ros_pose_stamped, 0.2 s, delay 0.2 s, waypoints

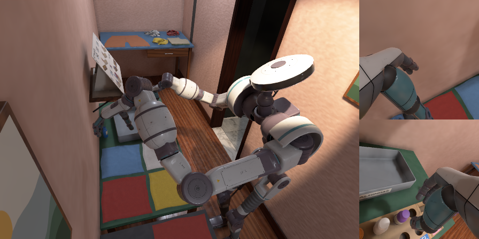R 492 -737 141, 0 0 -100, 69 -73 0, 45, tips 21 25 153, 30 91 155, 6 91 155. L 784 -100 446, 0 -1 -100, -100 0 0, 119, tips 22 14 152, 30 -130 154, 6 -130 154. Base. Camera 758 682 1110, -26 -74 -62, -96 28 7
right_pose: {position: {x: 0.4924, y: -0.7373, z: 0.1408}, orientation: {x: 0.929, y: 0.370, z: 0.000, w: 0.001}}
right_gripper: {position: 0.0450}
right_thumb: {thumb_x: 0.0212, thumb_y: 0.0254, thumb_z: 0.1535}
right_index: {index_x: 0.0299, index_y: 0.0907, index_z: 0.1548}
right_middle: {middle_x: 0.0058, middle_y: 0.0908, middle_z: 0.1547}
left_pose: {position: {x: 0.7842, y: -0.1005, z: 0.4457}, orientation: {x: 0.707, y: -0.708, z: 0.001, w: 0.003}}
left_gripper: {position: 0.1190}
left_thumb: {thumb_x: 0.0216, thumb_y: 0.0135, thumb_z: 0.1519}
left_index: {index_x: 0.0299, index_y: -0.1297, index_z: 0.1536}
left_middle: {middle_x: 0.0058, middle_y: -0.1302, middle_z: 0.1545}
base: {forward: 0.0000, left: 0.0000, turn_left: 0.000}

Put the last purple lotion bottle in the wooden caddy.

right_pose: {position: {x: 0.4668, y: -0.8200, z: 0.1421}, orientation: {x: 0.929, y: 0.369, z: -0.001, w: 0.001}}
right_gripper: {position: 0.0457}
right_thumb: {thumb_x: 0.0212, thumb_y: 0.0256, thumb_z: 0.1535}
right_index: {index_x: 0.0299, index_y: 0.0908, index_z: 0.1548}
right_middle: {middle_x: 0.0058, middle_y: 0.0913, middle_z: 0.1547}
left_pose: {position: {x: 0.7839, y: -0.1017, z: 0.4467}, orientation: {x: 0.707, y: -0.707, z: 0.000, w: 0.000}}
